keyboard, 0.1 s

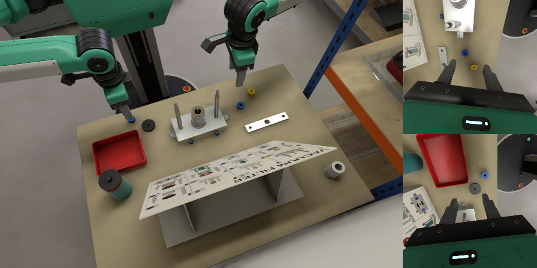R -229 583 387, 0 100 0, -35 0 94, 52. L 86 576 491, 0 100 -1, -22 1 98, 58. Base. Camera 745, -3 89 45, 100 3 0

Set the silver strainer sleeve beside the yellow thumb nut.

R> a3 r13 s3 L> a13 r11 s9 e2
